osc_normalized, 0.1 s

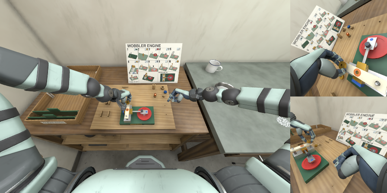R 443 -138 140, -25 67 -69, 94 35 0, 0, tips 18 37 68, 14 41 105, 5 37 62, -9 34 56. L 451 108 115, -1 -1 -100, -89 46 1, 17, tips 12 -25 104, 20 -55 105, 5 -53 105, -8 -34 51. Base. Head 0 53. Camera 128 0 596, 60 0 -80, 0 -100 0

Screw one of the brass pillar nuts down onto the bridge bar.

[0.002, 0.000, -0.001, 0.000, 0.000, 0.000, 1.00, 0.000, 0.000, 0.000, 0.000, 0.000, 0.000, 0.000, 0.000, 0.000, 0.000, 0.000, 0.000, 0.003, -0.001, -0.005, 0.004, 0.008, -0.334, 0.96, 0.000, 0.000, 0.000, 0.000, 0.000, 0.000, 0.000, 0.011, -0.007, 0.000, 0.000, -0.010, 0.000, 0.000, 0.000, 0.000, 0.000]
